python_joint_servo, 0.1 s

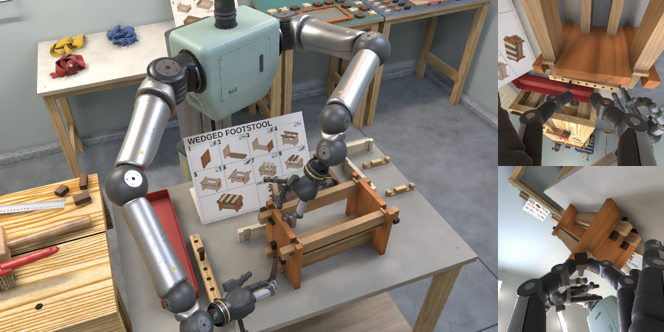R joints 72 55 -112 56 -2 83 -78, 569 -317 1002, -2 97 -26, -77 -18 -61, 10, tips 0 -14 144, 23 88 141, 0 14 145, -23 77 146. L joints 101 2 -106 81 -53 34 -22, 462 -159 1083, -32 -38 -87, 91 -39 -16, 21, tips 0 20 145, 23 -102 129, 0 -18 147, -23 -102 129. Torso joints 844. Base. Camera 1073 -790 1995, -58 49 -65, 66 75 -3
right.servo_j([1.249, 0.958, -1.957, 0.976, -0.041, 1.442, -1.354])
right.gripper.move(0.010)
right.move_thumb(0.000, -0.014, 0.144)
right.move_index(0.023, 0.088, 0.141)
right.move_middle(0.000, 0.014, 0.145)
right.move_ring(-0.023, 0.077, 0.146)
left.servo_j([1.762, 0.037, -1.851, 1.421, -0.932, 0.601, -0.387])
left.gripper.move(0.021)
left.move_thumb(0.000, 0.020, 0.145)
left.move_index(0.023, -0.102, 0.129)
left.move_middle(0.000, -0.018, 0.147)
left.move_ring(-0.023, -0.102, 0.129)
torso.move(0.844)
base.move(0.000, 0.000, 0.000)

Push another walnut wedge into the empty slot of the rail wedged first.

right.servo_j([1.213, 0.880, -1.951, 0.883, 0.112, 1.518, -1.520])
right.gripper.move(0.000)
right.move_thumb(0.000, 0.013, 0.128)
right.move_middle(0.000, -0.027, 0.118)
right.move_ring(-0.023, 0.076, 0.146)
left.servo_j([1.762, 0.038, -1.851, 1.422, -0.931, 0.601, -0.388])
left.move_middle(0.000, -0.019, 0.147)
left.move_ring(-0.023, -0.103, 0.130)
